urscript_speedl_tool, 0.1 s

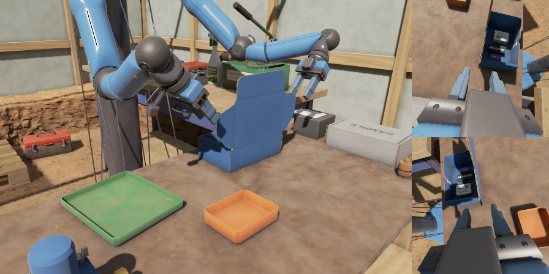R 3 242 784, 52 74 43, 64 0 -77, 44. L 314 248 1043, -49 75 -45, -66 2 75, 44. Base. Camera 440, 0 36 93, 100 0 0

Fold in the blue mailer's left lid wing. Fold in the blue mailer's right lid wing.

speedl(in_tool([0.000, 0.014, 0.028, 0.00, 0.00, 0.00]), a=5) # right
rq_move(135) # right
speedl(in_tool([0.000, 0.000, 0.000, 0.00, 0.00, 0.00]), a=5) # left
rq_move(136) # left
set_base([0.000, 0.000, 0.00])
